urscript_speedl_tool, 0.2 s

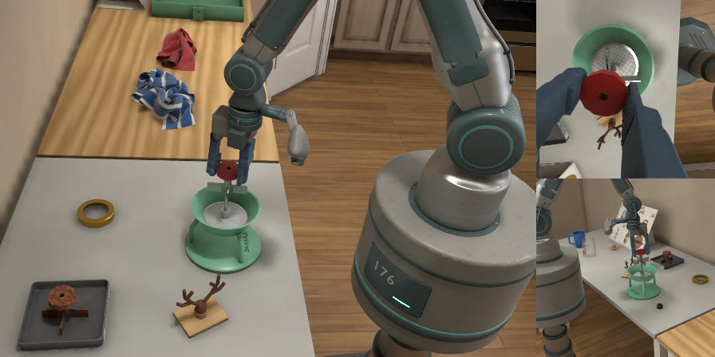R 9 709 916, 0 100 0, 94 0 -33, 47. Base. Camera 920, 6 61 79, 100 -10 0

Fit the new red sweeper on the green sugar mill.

speedl(in_tool([-0.001, 0.000, 0.033, 0.00, 0.00, 0.00]), a=5)
rq_move(148)
set_base([0.000, 0.000, 0.00])
